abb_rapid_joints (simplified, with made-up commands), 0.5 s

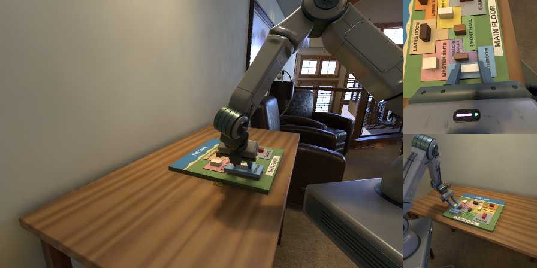R joints -40 40 34 117 114 -69 156, 346 325 57, 51 -40 -76, -60 -80 1, 39. Torso joints 479. Camera -272 588 347, 94 -18 -27, -19 -98 1
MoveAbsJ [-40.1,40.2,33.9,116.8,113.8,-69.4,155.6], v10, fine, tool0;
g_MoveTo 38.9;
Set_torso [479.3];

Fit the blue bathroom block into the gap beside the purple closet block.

MoveAbsJ [-40.8,42.0,33.0,116.5,112.6,-68.6,157.6], v30, fine, tool0;
g_MoveTo 28.4;
